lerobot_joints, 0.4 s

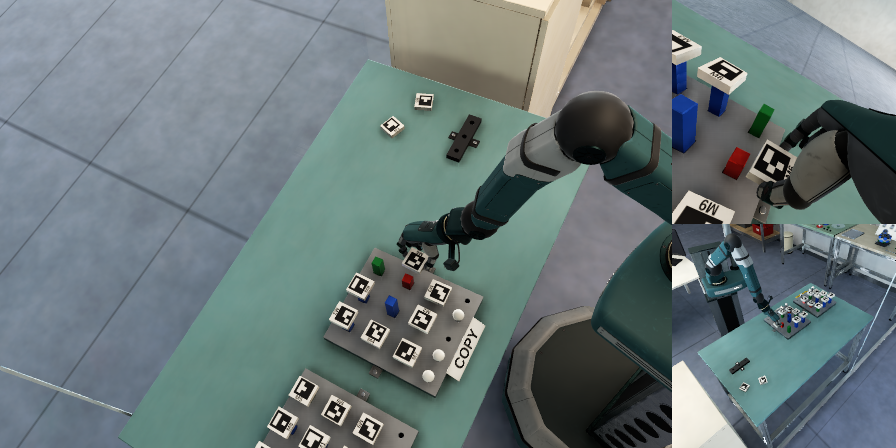R joints -30 42 122 -23 22, 493 278 84, -5 23 -97, 98 21 0, 27, tips 15 18 125, 15 74 126, 7 44 63. Torso joints 755. Base. Camera 101 644 1322, 42 -22 -88, -68 -72 -15
{"j1.pos": -29.7, "j2.pos": 42.2, "j3.pos": 122.2, "j4.pos": -23.4, "j5.pos": 22.2, "grip.pos": 28, "thumb_x.pos": 15.3, "thumb_y.pos": 17.5, "thumb_z.pos": 124.6, "index_x.pos": 15.3, "index_y.pos": 73.7, "index_z.pos": 125.6, "middle_x.pos": 6.6, "middle_y.pos": 44.5, "middle_z.pos": 63.0, "t1.pos": 754.8, "forward.pos": 0.0, "left.pos": 0.0, "turn_left.pos": 0.0}

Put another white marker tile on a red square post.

{"j1.pos": -33.8, "j2.pos": 42.7, "j3.pos": 120.0, "j4.pos": -21.8, "j5.pos": 22.5, "grip.pos": 12, "thumb_x.pos": 16.0, "thumb_y.pos": 27.2, "thumb_z.pos": 123.4, "index_x.pos": 16.2, "index_y.pos": 64.2, "index_z.pos": 124.2, "middle_x.pos": 6.7, "middle_y.pos": 44.6, "middle_z.pos": 63.0, "t1.pos": 754.8, "forward.pos": 0.0, "left.pos": 0.0, "turn_left.pos": 0.0}
